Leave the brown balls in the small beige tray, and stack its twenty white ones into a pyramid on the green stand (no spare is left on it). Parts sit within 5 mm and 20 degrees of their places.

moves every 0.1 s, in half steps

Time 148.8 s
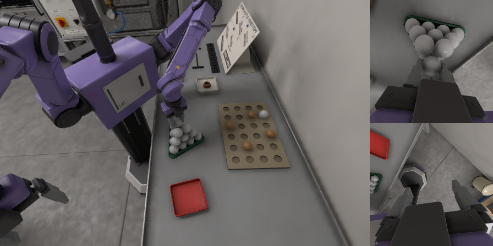C553 R413605270500600500433500426094e406548354 L479660374500600500414500448041e516567439

L500524500
L498514501
L500506500500500500511
hold
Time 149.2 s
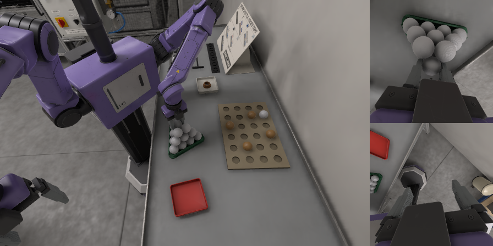C553 R413605271500600500433500426094e406548354 L479664374500600500414500448043e516568437

hold
hold
L501496502
L500474500
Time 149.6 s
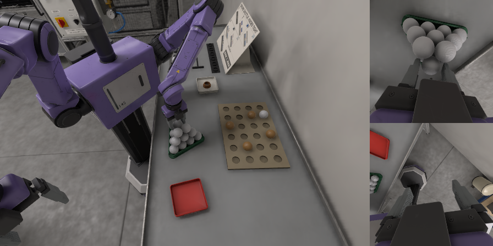C553 R413605270500600500433500426094e406548354 L479664374500600500414500448052e517568437

L503448503
L527434506500498500500e500490550
L556438513500494500500e510502568
L591466519500492500500e523520573
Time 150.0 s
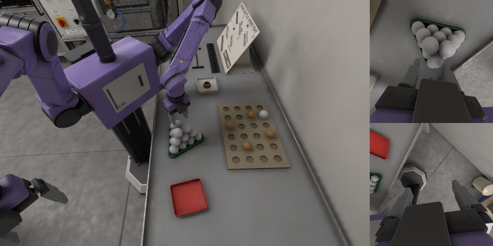C553 R413605270500600500433500426094e406548354 L484654375500600500415500447052e516567444

L616496525500492500500e531534571
L630518528500492500500e534544568
L633528529502492499500e534548562
L633532529502492499500e529550555
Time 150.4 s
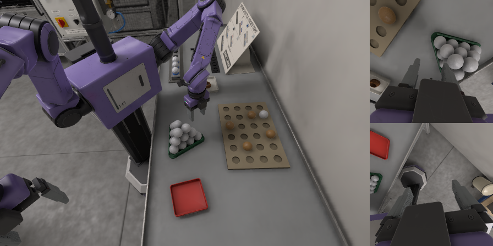C553 R414605270500600500433500426094e406548354 L505656379499600500418499443052e522573456

L633534529501492497500e526550550
L634534531501492497500e522548545
L634534531501492497500e519546538
L634534531501492497500e517542528
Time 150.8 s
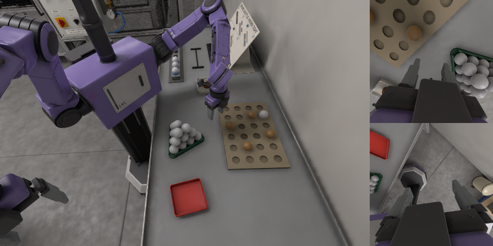C553 R413605271500600500433500426094e406548354 L526661384499600500420499440052e526581464

L636534530501492497500e516540521
L635534528501492497500e515538513
L636534530500492500500
L634534531500492500500
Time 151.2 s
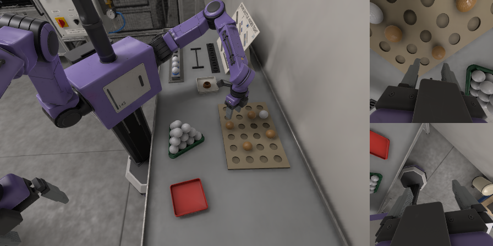C553 R413605270500600500433500426094e406548354 L548666388499600500423499436052e528588466

L634534531499492498500
L635530528501492497500
L635526528501492497500e517530473
L632522527501492497500
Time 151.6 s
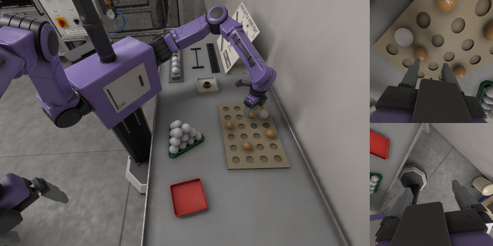C553 R413604270500600500433500426094e406548354 L570671393499600500426499433052e530592464

L623518527501492497500
L604514522499492498500
L579508516499494498500
L548504510
